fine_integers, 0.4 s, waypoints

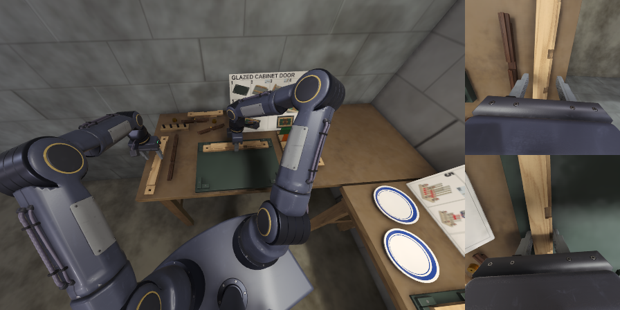R 480 -286 16, 1 1 -100, -92 39 -1, 40. L 587 99 34, 0 0 -100, 42 91 0, 56. Base. Camera 37 -35 639, 52 -27 -81, -46 -89 0
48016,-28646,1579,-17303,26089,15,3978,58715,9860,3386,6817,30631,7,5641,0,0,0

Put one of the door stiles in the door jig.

48112,-28749,1519,-17313,26138,-127,3141,58602,9804,-302,6817,30636,-1,5641,8,1,4
